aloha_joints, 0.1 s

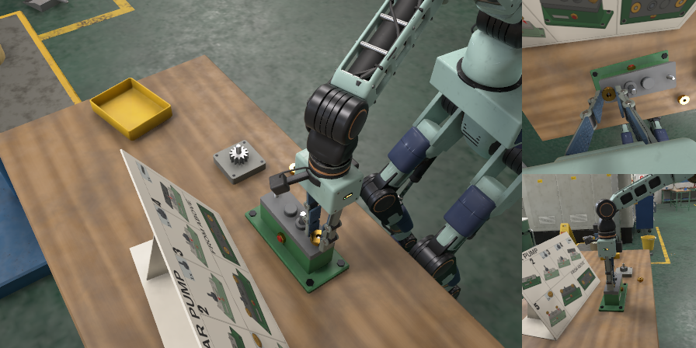R joints -13 46 12 68 -10 67 17, 612 203 106, 1 0 -100, 14 -99 0, 27. Torso joints 332. Camera 926 619 840, -29 -60 -75, -89 45 -1
[-0.220, 0.804, 0.211, 1.187, -0.170, 1.164, 0.298, 0.20, 0.332]

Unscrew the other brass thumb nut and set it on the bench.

[-0.170, 0.822, 0.309, 1.178, -0.258, 1.178, -0.148, 0.00, 0.331]
